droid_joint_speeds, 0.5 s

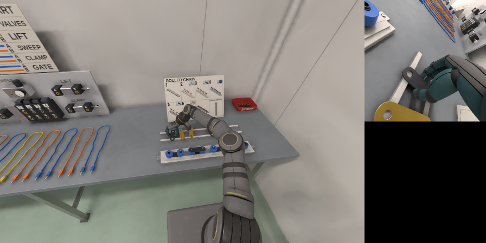R joints 26 79 68 56 -33 61 -69, 598 130 18, 0 1 -100, 13 99 1, 24, tips 13 20 104, 18 57 105, 3 57 105. Torso joints 552. Base. Head -8 43. Camera 22 147 670, 72 -10 -68, -14 -99 0

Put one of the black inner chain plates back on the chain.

[0.26, -0.44, 0.03, 0.53, 0.10, -0.24, 0.50, 0.88, 0.000, 0.000, 0.000, 0.000, 0.000, 0.000, 0.000, 0.000, 0.000, 0.000, 0.000, 0.000, 0.000, 0.00, 0.00]
